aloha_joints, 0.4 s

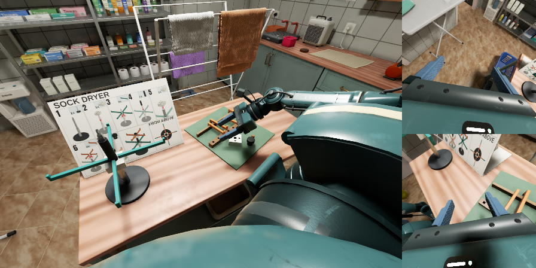R joints 99 107 -120 106 -47 44 -76, 368 -431 136, 53 56 -64, 73 -69 0, 72. L joints 59 121 -54 138 -108 44 47, 375 445 327, 76 14 -63, 18 -98 0, 110. Torso joints 471. Base. Head -43 44. Camera 89 -57 554, 53 -50 -69, -69 -73 0
[1.025, 2.120, -0.937, 2.401, -1.882, 0.761, 0.823, 1.00, 1.735, 1.872, -2.100, 1.844, -0.815, 0.771, -1.333, 0.66, 0.471, 0.000, 0.000, 0.000, -0.759, 0.760]

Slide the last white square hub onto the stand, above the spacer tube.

[1.025, 2.119, -0.939, 2.402, -1.885, 0.760, 0.825, 1.00, 1.853, 1.911, -2.292, 1.565, -0.663, 0.852, -1.587, 0.66, 0.472, 0.000, 0.000, 0.000, -0.759, 0.760]
